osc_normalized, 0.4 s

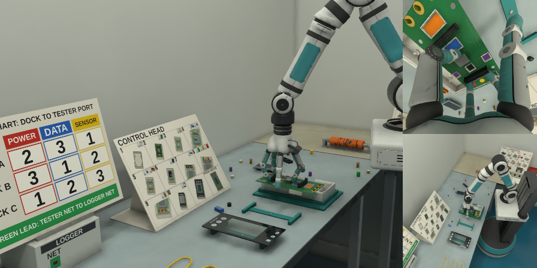R 439 66 84, -1 1 -100, 96 -27 -1, 66, tips 0 -41 147, 95 -31 143, 24 33 146, -24 33 146, -96 -31 142. Base. Camera 180 1541 616, 34 -91 -25, -94 -34 -3

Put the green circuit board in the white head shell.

[-0.102, -0.357, -0.074, 0.000, 0.000, 0.000, 0.36, 0.000, 0.000, 0.000, 0.000, 0.000, 0.000, 0.000, 0.000, 0.000, 0.000, 0.000, 0.000, 0.000, 0.000, 0.000, 0.000, 0.000, 0.000]
